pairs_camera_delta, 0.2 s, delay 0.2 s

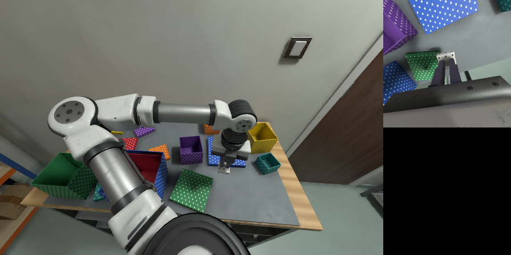R 120 133 495, 0 72 69, 98 15 -15, 12. Base. Camera 586, 0 -72 -69

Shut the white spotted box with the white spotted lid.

position x=-93 y=-51 z=+3 rotation rx=+0.0 ry=-0.7 rz=+0.0 grip=-12 | base forward=+0 left=+0 turn_left=+0.0
